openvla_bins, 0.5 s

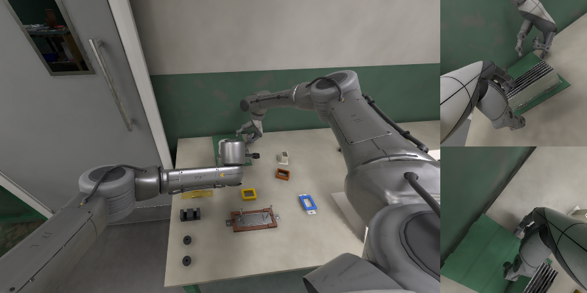R 115 -39 922, -68 60 42, 72 44 54, 43, tips 12 10 130, 16 91 132, 6 47 80, -11 43 72. L 36 54 791, -3 61 79, 13 79 -60, 67, tips 12 -9 134, 25 -92 135, 6 -92 135, -11 -93 131. Base. Camera 640, 0 -73 -68

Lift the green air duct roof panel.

127 132 132 128 128 128 104 128 128 128 128 128 128 128 128 128 128 128 128 128 132 131 128 128 128 163 128 128 128 128 128 129 128 128 128 128 128 128 128 128 128
